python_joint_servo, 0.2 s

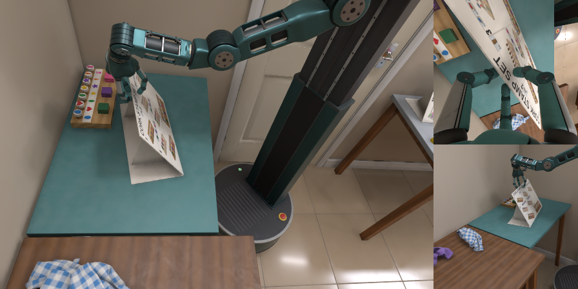R joints 29 54 47 -32 -85 -134, 538 -326 256, -19 7 -98, -15 98 10, 30, tips 0 -22 152, 21 12 152, -21 12 152. Torso joints 789. Base. Camera 848 364 919, -49 -42 -77, -78 61 16
arm.servo_j([0.506, 0.951, 0.812, -0.563, -1.492, -2.333])
arm.gripper.move(0.030)
arm.move_thumb(0.000, -0.022, 0.152)
arm.move_index(0.021, 0.012, 0.152)
arm.move_middle(-0.021, 0.012, 0.152)
torso.move(0.789)
base.move(0.000, 0.000, 0.000)

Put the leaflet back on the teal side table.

arm.servo_j([0.507, 0.947, 0.811, -0.563, -1.488, -2.332])
arm.gripper.move(0.022)
arm.move_thumb(0.000, -0.018, 0.152)
arm.move_index(0.017, 0.010, 0.152)
arm.move_middle(-0.017, 0.010, 0.152)
